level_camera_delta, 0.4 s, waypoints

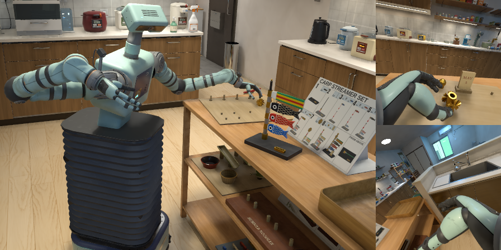R -150 388 1129, 85 39 35, 28 21 -94, 81, tips 13 -10 103, 18 89 104, 3 90 105. L 409 678 2048, 48 62 -62, -79 0 -61, 44, tips 12 -11 104, 20 -67 106, 6 -67 105. Base. Camera 732, 1 39 92, 100 -3 0

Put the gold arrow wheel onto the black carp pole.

R500500500500500500500 L517521479500501500501t500500501i500500500m500500500 B500500500
